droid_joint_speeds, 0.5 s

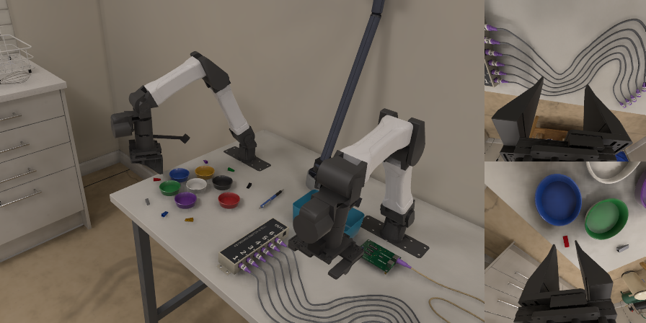R joints -16 26 89 65 91 11, 391 -390 47, 0 -1 -100, 47 88 -1, 35. L joints 0 25 73 82 89 0, 398 296 123, -1 -2 -100, 1 100 -2, 75. Camera 1023 598 760, -62 -60 -51, -71 71 4

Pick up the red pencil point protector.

[0.00, 0.06, 0.03, -0.07, -0.01, 0.00, 0.69, 0.00, 0.00, 0.00, 0.00, 0.00, 0.00, 0.00]
